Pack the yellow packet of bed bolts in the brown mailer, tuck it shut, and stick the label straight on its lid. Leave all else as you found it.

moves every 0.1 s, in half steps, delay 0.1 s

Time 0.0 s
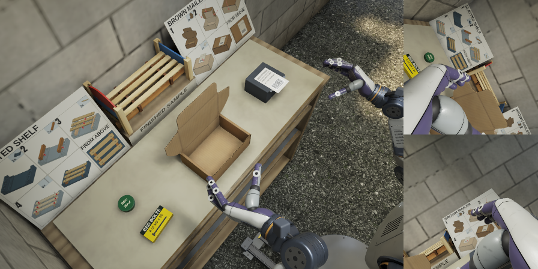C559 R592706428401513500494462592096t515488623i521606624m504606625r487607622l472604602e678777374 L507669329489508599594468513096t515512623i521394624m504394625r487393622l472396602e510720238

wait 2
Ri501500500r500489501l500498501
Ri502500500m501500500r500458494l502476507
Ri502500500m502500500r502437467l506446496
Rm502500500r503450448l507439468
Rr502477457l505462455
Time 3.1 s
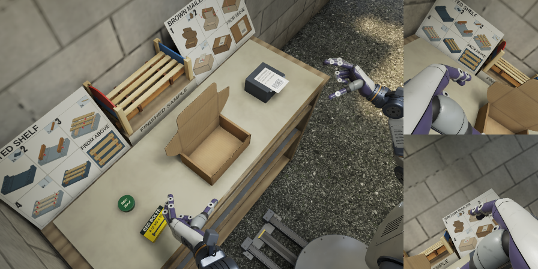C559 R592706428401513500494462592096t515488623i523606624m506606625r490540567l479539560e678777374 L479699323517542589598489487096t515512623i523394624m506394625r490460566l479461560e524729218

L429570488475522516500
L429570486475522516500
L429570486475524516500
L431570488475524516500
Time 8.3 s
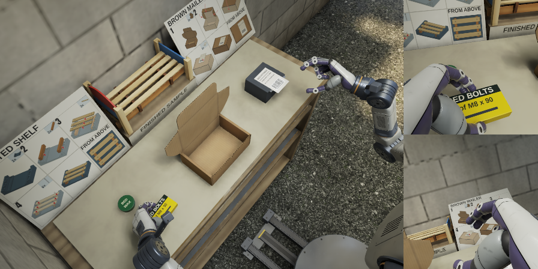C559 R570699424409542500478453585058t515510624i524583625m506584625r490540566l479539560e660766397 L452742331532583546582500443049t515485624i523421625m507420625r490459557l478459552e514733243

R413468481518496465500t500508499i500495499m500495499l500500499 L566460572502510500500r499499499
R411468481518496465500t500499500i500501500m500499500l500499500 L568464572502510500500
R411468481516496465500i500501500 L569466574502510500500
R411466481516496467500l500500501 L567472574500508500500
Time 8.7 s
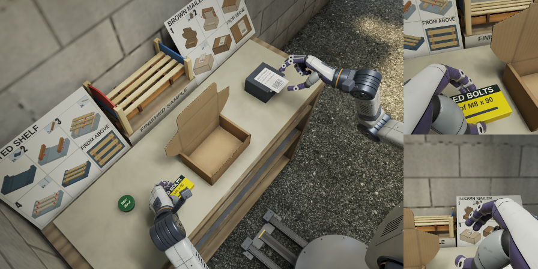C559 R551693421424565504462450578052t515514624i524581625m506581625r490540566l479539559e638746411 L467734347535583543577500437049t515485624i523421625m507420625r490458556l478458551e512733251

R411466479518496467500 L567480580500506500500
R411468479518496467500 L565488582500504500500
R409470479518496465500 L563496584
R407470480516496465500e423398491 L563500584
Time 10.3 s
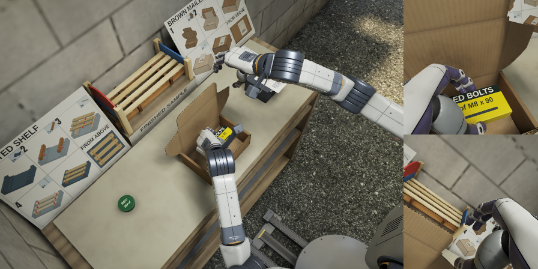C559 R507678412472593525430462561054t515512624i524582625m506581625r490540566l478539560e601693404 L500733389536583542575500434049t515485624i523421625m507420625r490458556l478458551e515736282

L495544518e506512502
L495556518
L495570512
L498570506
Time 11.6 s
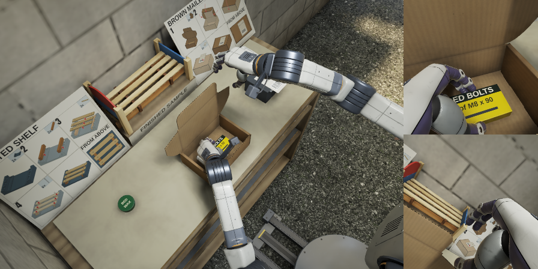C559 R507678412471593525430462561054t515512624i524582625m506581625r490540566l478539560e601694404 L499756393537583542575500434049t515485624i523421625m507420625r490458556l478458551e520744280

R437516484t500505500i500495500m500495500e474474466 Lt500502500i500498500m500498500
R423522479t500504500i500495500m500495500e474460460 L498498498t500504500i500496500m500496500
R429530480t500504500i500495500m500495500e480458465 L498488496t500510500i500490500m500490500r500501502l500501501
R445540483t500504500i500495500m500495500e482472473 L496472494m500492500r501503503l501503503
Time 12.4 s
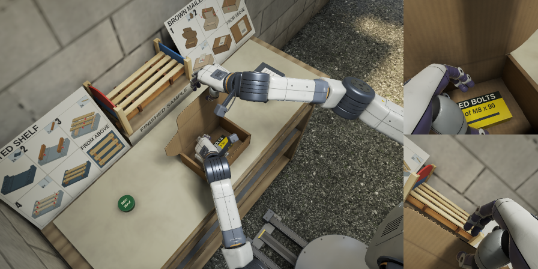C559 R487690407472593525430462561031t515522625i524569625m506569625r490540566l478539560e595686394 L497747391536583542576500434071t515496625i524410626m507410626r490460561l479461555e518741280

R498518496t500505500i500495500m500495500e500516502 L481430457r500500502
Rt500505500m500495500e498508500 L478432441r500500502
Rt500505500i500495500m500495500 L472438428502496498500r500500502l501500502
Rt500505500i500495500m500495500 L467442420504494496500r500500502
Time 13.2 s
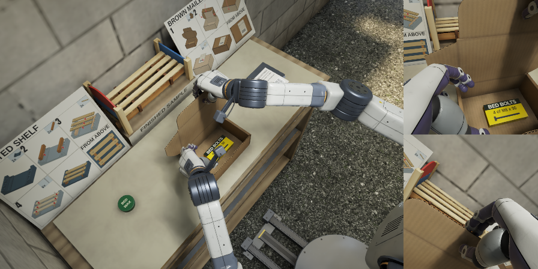C559 R487695406471593525430462561006t516535625i524557625m506555626r490540566l478539560e595689395 L484723365535578552582501443070t515496625i524410626m507410626r490460566l479461559e512734260

Rt499505500i500495500m500496500 L452480435513480491500
Rt500502499i500499500m500498499 L465484454510486493500
R504502498504500504500t501506498i499498499m500497498l500500499 L482494475506492496500
R508504494509500511500t501510496i498496498m500495497r500500497l501500497
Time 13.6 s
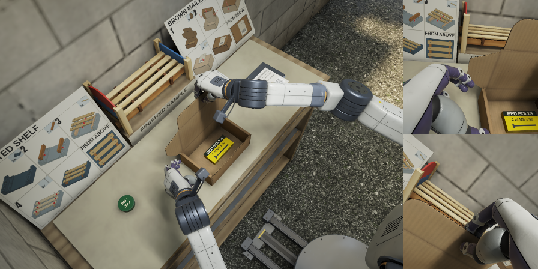C559 R487695406471593525430462560001t515537625i524554626m506553626r490540566l478539560e595689395 L475719354532572562589501453070t515496625i524410626m507410626r490460566l479461559e513734253

R515504489517500519500t501512496m500494497 L500500500500500500500
R521506485522500525500i499496498r500500497l501501497
R523508483524500529500i499495498m499493497r500500497l501500497
R523508481524500529500l501500498
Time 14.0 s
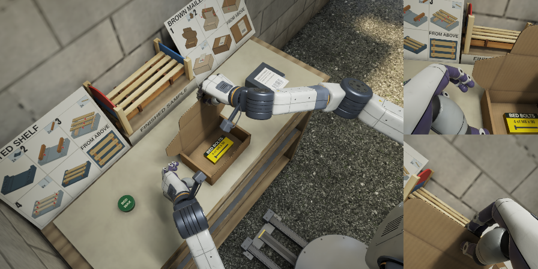C559 R490695404459584536436446555000t515539624i523554625m507553626r490540562l479540556e600696402 L475719353532571563589500455070t515496625i524410626m507410626r490460566l479461559e513734252

R525512478524500529500r500500497l500500498e524532527
R525514476524500529500e523530523 Le498496496
R529520476524500527500i499494498m500493496r500501497l500500498
R529524476522500525500
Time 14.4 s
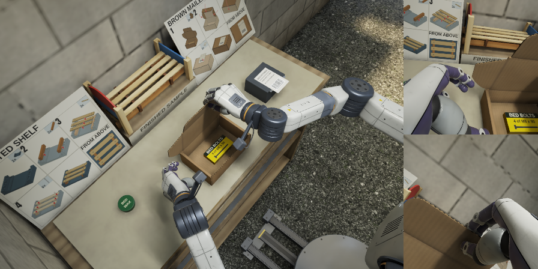C559 R494696400444567548449426544000t515538624i523554625m506553626r490540559l479540554e605703407 L475719353532571563589500455070t515496625i524410626m507410626r490460566l479461559e513734251

R527530476521500523500r500501498l500501498
R523536481519500523500
R519544483519502523500
R515552487521502523500r500501499l500501499e510538501
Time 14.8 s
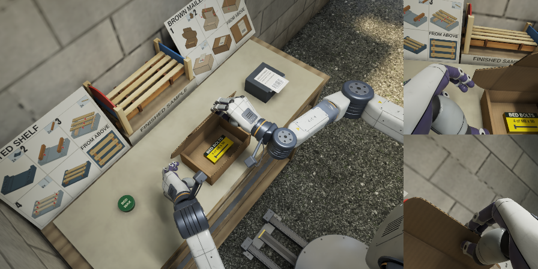C559 R500700395434549557463413532000t515540624i524555626m507554626r490541557l478541552e608711409 L475718353532571563589500455070t515496625i524410626m507410626r490460566l479461559e513734251

R508558494523502523500
R504562498524500525500t501506498i498491497m498490495r499501499
R498564502522500525500
R496558504519500523500
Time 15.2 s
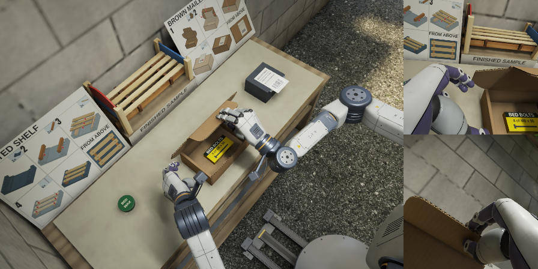C559 R503706392428530563478404520000t515542623i524556626m507555626r490542556l478541551e609716409 L475718353532571563589500455070t515496625i524410626m507410626r490460566l479461559e513734251

R494546506517502517500
R494534506513502511500
R494526506506502506500t502509497i499494497m500491496r500501500
hold
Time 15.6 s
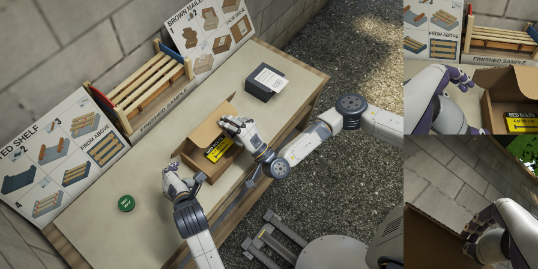C559 R503713392425510565493400507001t515539624i524554626m506555626r490542556l478542551e609723406 L475718353532571563589500455070t515496625i524410626m507410626r490460566l479461559e513734251

hold
R494512506498500496500
Re498494500
hold
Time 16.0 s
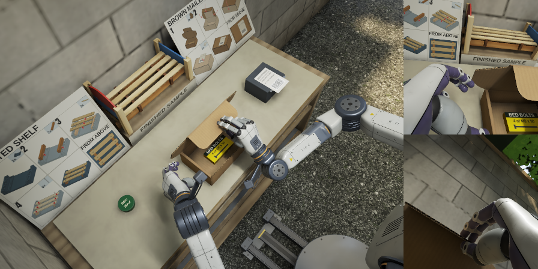C559 R503713392425509565494400506001t516539624i524555625m506556626r490543556l478542551e609723406 L475718353532571563589500455070t515496625i524410626m507410626r490460566l479461559e513734251

hold
hold
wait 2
L494504502
hold
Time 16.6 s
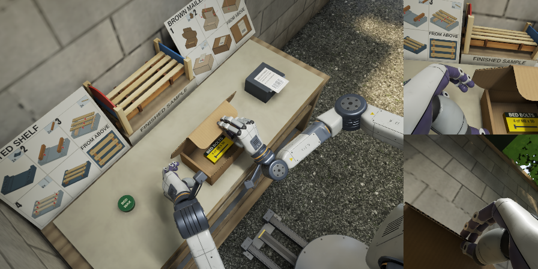C559 R503713392425509565494400506001t516539624i524555625m507556626r490543556l478542551e609722406 L475718353532571563589500455070t515496625i524410626m507410626r490460566l479461559e513734251

hold
hold
R494510504t501507498i499494498m499492496 Lt500495500i500505500m500506500
R494508504496500494500t500502500i500498500m500497499 Lt500489500i500511500m500512500
R496498502493500490500t500499500i500501500m500501500 Lt500489500i500511500m500512500
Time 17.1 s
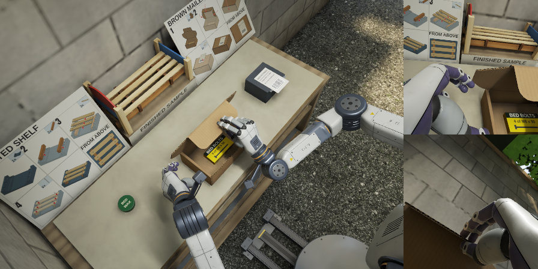C559 R503713392425509565494400506002t516539624i525555625m506556626r490543556l478542551e609722406 L474719353532571563589500455065t515493625i524413626m507413626r490460566l479461559e513734252

R498486502489502487500t500497500i500503500m500503500 L498502502t500490500i500510500m500505500
R502472498487502483500t500495499i500504499m500505499 L498502502t500498500i500505500m500505500
R510462495485500481500t500483500i500516499m500517498r500499502l500499501 Lt500498500i500503500
R522452495483500479500t500484500i500519498m499520498r500498506l501498505e509468519 Lt500500499m500502500
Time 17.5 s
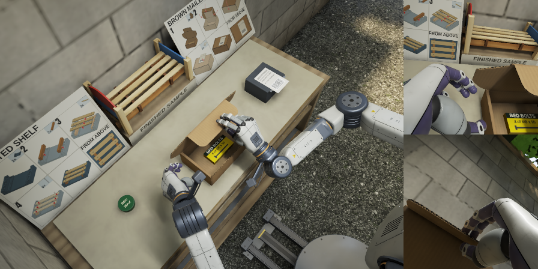C559 R503710392426520564485402513011t516535624i525561626m507562626r490543556l478542551e610720407 L474719354532571563589500455044t515484625i524424626m507424626r490460566l479461559e513734252

R532450496483500479500i499518498m500513499r500499504l500499504e511464521 L500500500t500494499i500504499m499503499r500500499l500500499
R542452497481498479500t499495500i497511498m500503500r500499503l500499503e517468523 L492500502500498500500t500498500i500502500m500502500r500499500l501500500
R546458503477498481500i499499501m500497501r500500502l500500502e526476527 L482498507502496498500t500495500i500503500m500503499r500500499l500500499
R547472519471494486500i500494502e536484530 L469498514504494498500t499501500i500498500m500499500r500500501l500500501
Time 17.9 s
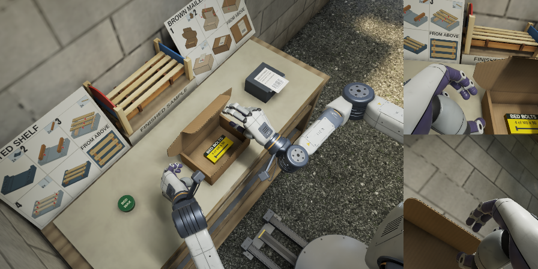C559 R511701391430541559470409528044t515520624i523581624m506576625r490541562l478540556e614713413 L473719354532570564590500456037t516480624i524427625m506427625r490460566l479461559e512733253

R544488535467492490500r500500502l501500502e550494537 L459498517504494498500
R543500547463490492500r500500502 L453498519504492500500i500498500
R541506552462488494500r500500502l501500502 L451496521504492500500
R539508554462488496500r500500502 L449496521504490498500
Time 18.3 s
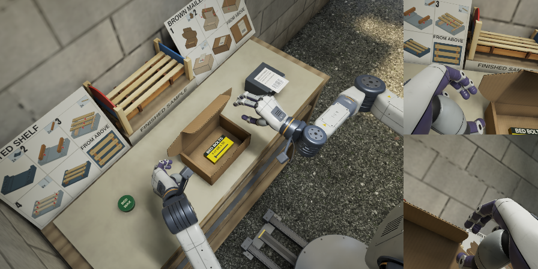C559 R520700398430557542462420546040t515520624i524575626m506575625r490541564l479539558e625713420 L464718358529568567592500460040t515481624i524426625m506426625r490460566l478461560e511732258

R539510554462488498500e576510533 L451494519506490498500
R539510554462488498500e576504529 L453496519506490498500
R537510554462488496500r500499501e578504527 L455496517504492500500
R531512554462488496500e569504520 L463498514504494500500
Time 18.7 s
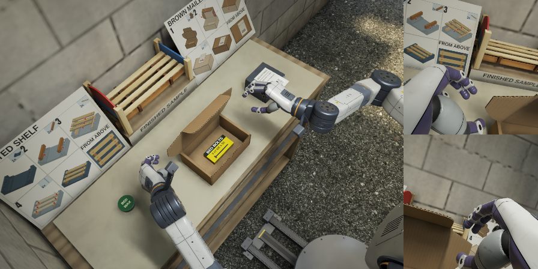C559 R528703408428567519456435562040t515520624i524575626m506575625r490541566l479540559e640715426 L454717362526565571594500465040t515481624i524426625m506426625r490460566l478461560e510730265

R521514555462492496500e555498515 L473498512
R503518558460496496500 L486500507502496500500
R486522561460500496500
R474526562460502496500
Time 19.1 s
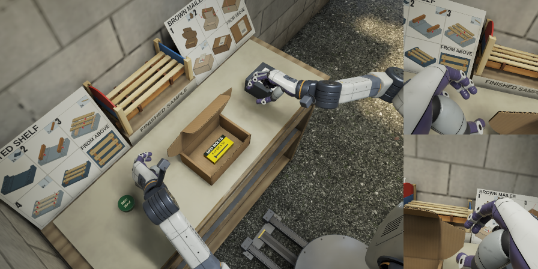C559 R529706419429571498453455576040t515520624i524575626m506575625r490540566l479540559e648715428 L451717364525564573595500467040t515481624i524426625m506426625r490460566l478461560e510729267

R470528562462502496500
R468528562462502496500
R468528562462504496500
R470528560462504496500
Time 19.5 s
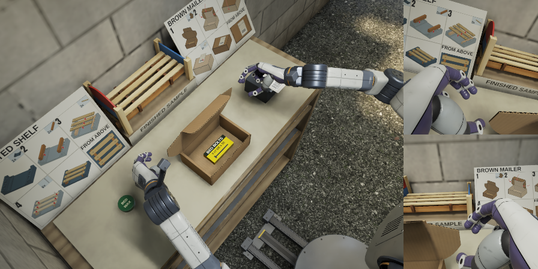C559 R523712430431569480453478586040t515520624i524575626m506575625r490540566l479540559e645717427 L451717364525564573595500468040t515481624i524426625m506426625r490460566l478461560e510729267

R471526558464504496500e476492495
R477522545470502498500
R482514535478502497500
R491508519
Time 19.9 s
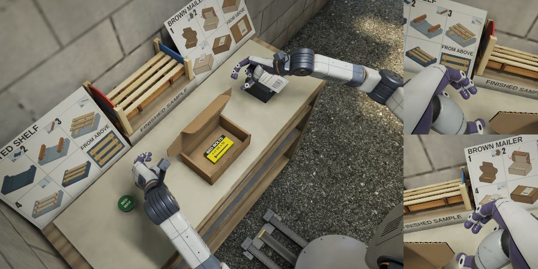C559 R518716439432565466454498589040t515520624i524575626m506575625r490540566l479540559e640716426 L451717364525564573595500468040t515481624i524426625m506426625r490460566l478461560e510729267

R496502506
hold
hold
hold
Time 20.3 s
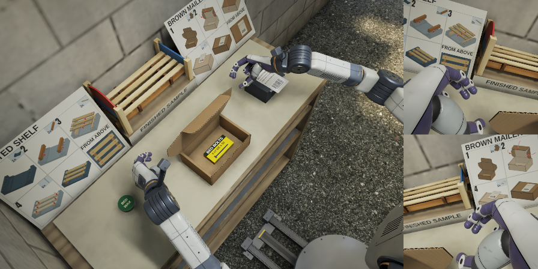C559 R518716440432565465454500589040t515520624i524575626m506575625r490540566l479540559e640715426 L451717364525564573595500468040t515481624i524426625m506426625r490460566l478461560e510729267

hold
L500498498
L502498498
hold
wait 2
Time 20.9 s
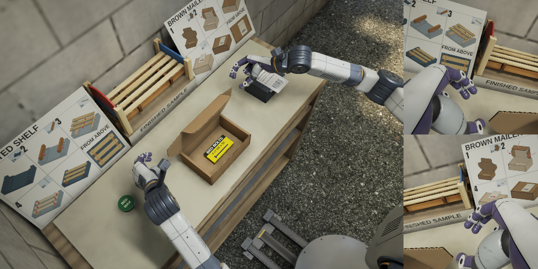C559 R518716440432565465454500589040t515520624i524575626m506575625r490540566l479540559e640716426 L451716363525564573595500468040t515481624i524426625m506426625r490460566l478461560e510729267

R495504490t500504500i500494500m500495500 L508504508t500495500i500505500m500505500
R489510479 L517508515
R480514467t500504500i500494500m500495500 L528514526500502500500i500505500m500505500
R476516461498502500500t500504500i500494500m500495500 L532514532t500497500i500505500m500505500
R472514462i500494500m500495500 L534514536t500497500i500505500m500505500
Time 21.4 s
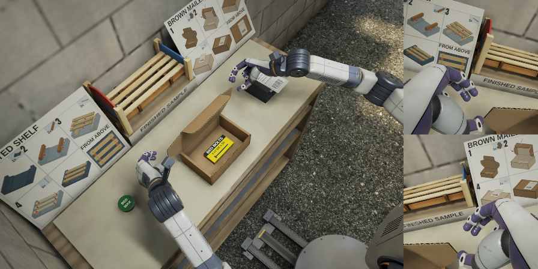C559 R515718436432565465454500589030t515524624i524568626m506569626r490540566l479540559e637717425 L455718367525564572594500467030t515476624i524431625m506431625r490460566l478461560e511731268

R474512466t500504500i500494500m500494500 L532512534t500497500i500505500m500505500
R478508473t500504500i500494500m500494500 L524508527t500497500i500505500m500505500
R485506481t500504500i500494500m500494500 L517506519t500497500i500505500m500505500
R491502491t500504500i500493500m500494500 L509502511t500496500i500505500m500505500
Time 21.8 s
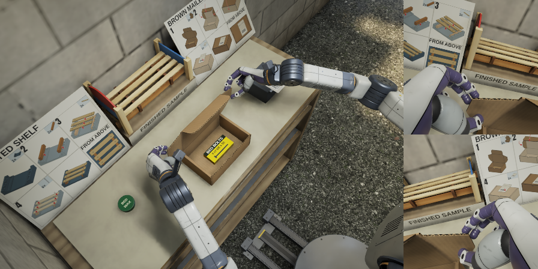C559 R510720429432564465455500589018t515528624i524561626m506562626r490540566l479540559e633718423 L460720373525564572594500467020t515473624i524437625m506438625r490460566l478461560e512733271

Rt500504500i500493500m500494500 Lt500496500i500505500m500505500
Rt500504500i500493499m500494499 Lt500496500i500505500m500505500
Rt500505500m500494499 Lt500496500i500506500m500505500
Rt500505500m500495500 Lt500496500i500506500m500505500
